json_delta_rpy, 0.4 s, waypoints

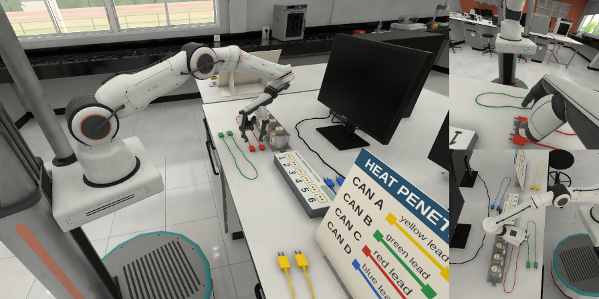R 617 -16 69, -22 -35 -91, -86 51 1, 24, tips 21 35 177, 22 98 178, 9 62 106, -14 57 94, -30 56 85. Camera 75 -687 590, 42 71 -56, 85 -53 -4

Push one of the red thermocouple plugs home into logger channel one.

{"arm": {"position": {"x": 8.6, "y": 16.8, "z": -18.8}, "rotation": {"roll": -2.2, "pitch": 0.6, "yaw": 6.2}, "thumb": {"thumb_x": -0.3, "thumb_y": 0.0, "thumb_z": -0.1}, "index": {"index_x": -0.5, "index_y": 0.3, "index_z": -0.3}, "middle": {"middle_x": -0.2, "middle_y": 0.0, "middle_z": -0.8}, "ring": {"ring_x": 0.0, "ring_y": 0.1, "ring_z": 0.1}, "little": {"little_x": 0.4, "little_y": 0.2, "little_z": 0.2}}}
